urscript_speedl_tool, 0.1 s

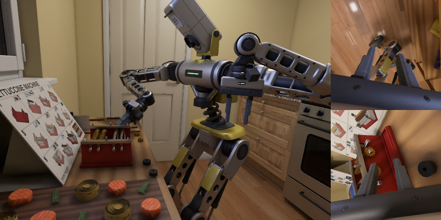R -189 270 835, -53 52 -68, 2 80 60, 29. L 218 144 569, 0 100 0, -95 0 30, 40. Base. Camera 341, 1 22 98, 100 -5 0

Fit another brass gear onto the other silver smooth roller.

speedl(in_tool([-0.103, 0.029, -0.073, -0.97, -0.22, -1.14]), a=5) # right
rq_move(171) # right
speedl(in_tool([0.000, 0.000, 0.000, 0.00, 0.00, 0.00]), a=5) # left
rq_move(163) # left
set_base([0.000, 0.000, 0.00])
